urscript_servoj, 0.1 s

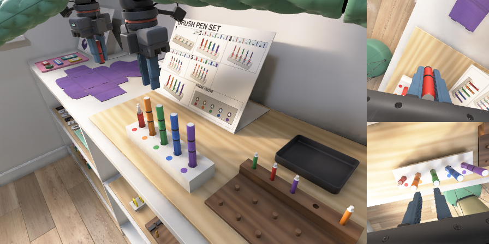R joints 110 3 -87 95 -69 92 -77, 598 271 223, -1 -1 -100, -18 -98 1, 24. L joints 102 77 -79 106 99 -110 128, 651 552 219, 0 0 -100, 99 11 -1, 17. Torso joints 485. Camera 277 -102 435, 62 55 -56, 63 -78 -6
servoj([1.9262, 0.0520, -1.5173, 1.6530, -1.2120, 1.6139, -1.3433]) # right
rq_move(200) # right
servoj([1.7782, 1.3361, -1.3819, 1.8565, 1.7321, -1.9272, 2.2318]) # left
rq_move(216) # left
set_torso([0.485])

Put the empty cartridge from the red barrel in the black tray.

servoj([1.9213, -0.0272, -1.5357, 1.5625, -1.2275, 1.5955, -1.3619]) # right
servoj([1.7784, 1.3438, -1.3833, 1.8303, 1.7130, -1.9321, 2.1923]) # left
rq_move(230) # left
